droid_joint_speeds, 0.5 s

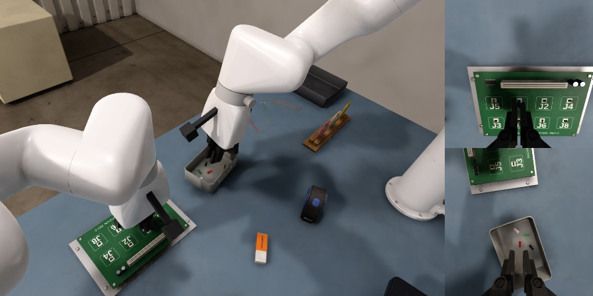R joints 35 14 -4 129 19 30 -61, 483 -60 79, 6 20 -98, 97 -25 1, 12. L joints 130 -58 -100 124 -67 65 -120, 487 153 50, -1 0 -100, 10 99 0, 3. Camera 224 317 572, 37 -58 -72, -79 -61 9

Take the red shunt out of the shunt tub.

[0.00, 0.00, 0.00, 0.00, 0.00, 0.00, 0.00, 0.86, -0.02, 0.02, 0.04, 0.00, 0.03, 0.02, -0.01, 0.79]
